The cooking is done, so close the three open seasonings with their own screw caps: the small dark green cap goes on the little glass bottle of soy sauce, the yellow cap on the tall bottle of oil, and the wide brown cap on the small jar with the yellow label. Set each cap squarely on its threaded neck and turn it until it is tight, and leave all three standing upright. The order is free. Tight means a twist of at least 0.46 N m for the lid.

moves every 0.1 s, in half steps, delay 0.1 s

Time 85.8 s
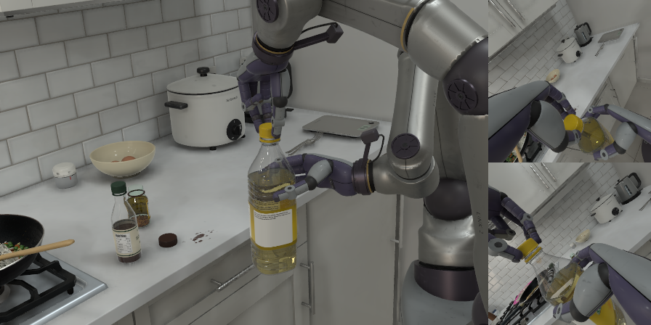C520 R507600487407521471470500596070t516507637i526593638m506594638r484595634 L508572484499600500531500405027t517472637i524429638m506428638r489473571

Ri499482499r499495500 L499500499500596497500
Ri499482499r499495500 L499500499500584497500
Ri499481498r499495500 L500502497500564497500
Ri499481498r499495500 L500502497499536499500
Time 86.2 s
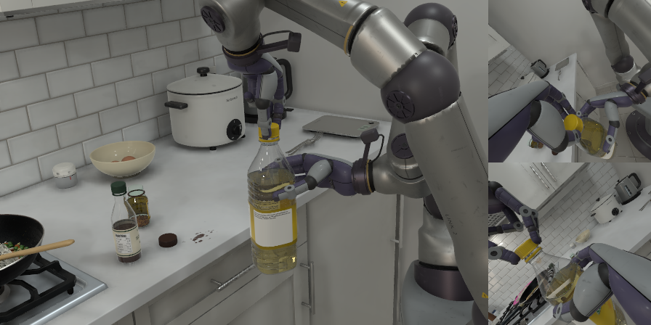C520 R507600487407521471471499596070t516507637i526593638m505594638r484595634 L508571484499600501467500405027t517472637i524429638m505428638r489473571

Ri499481498r499495500 L499500499499512499500
Ri499481498r499495500
Ri499482498r499495500
Ri499482498r499495500 Lt502475493i499515495m500511496
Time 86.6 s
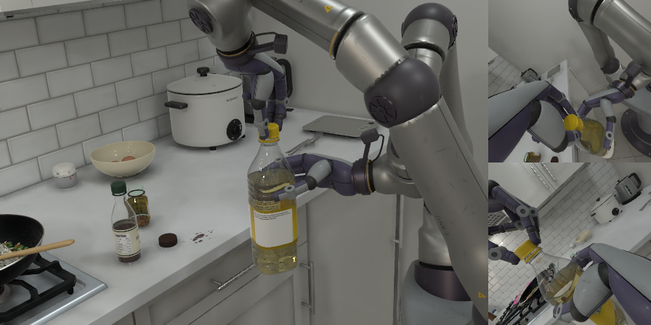C520 R507600487407521471470499596070t516507637i526593638m506594638r484595634 L508572484500600500458500409027t517472637i524429638m506428638r489473571

Ri499482498r499495500 Lt501491499i500505499m500504499
Ri499482498r499495500 Lt500501500i500499500m500499500
Ri499482498r499495500 Lt500501500i500499500m500499500
Ri499482498r499495500 Lt500501500i500499500m500498500
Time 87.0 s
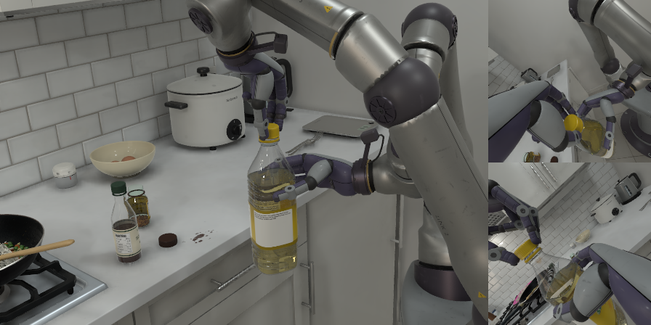C520 R507600487407521471470499596070t516507637i526593638m506594638r484595634 L508572484500600500458500409031t517474637i524427638m506427638r489473571

Ri499482498r499495500 Lt500502499i500499499m500498499
Ri499482498r499495500 Lt500505499i501495499m500495499r500500503
Ri499482498r499495500 Lt500506499i501491499m500491499r500499510
Ri499481498r499495500 Lt500504501i501491500m500492500r500499510
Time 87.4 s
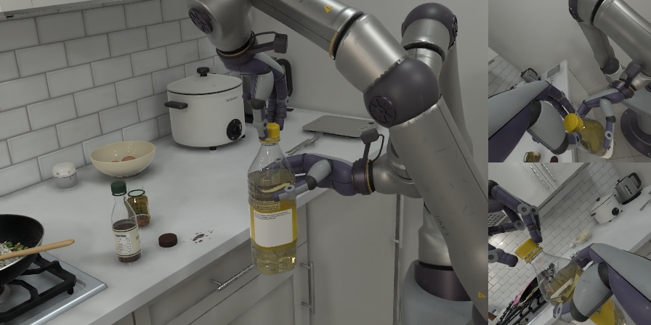C520 R507600487407521471470500596070t516507637i526593638m505594638r484595634 L508572484500600500458500409038t517477636i525423638m506422638r489473572

Ri499481498r499495500 Li500496500m500496500r500498510
Ri499481498r499495500 Lt500499500m500500501r500498508
Ri499481498r498495499 Lt500499500i500501500m500501500r500498506
Ri499481498r498495499 Li500501500m500501500r500499504
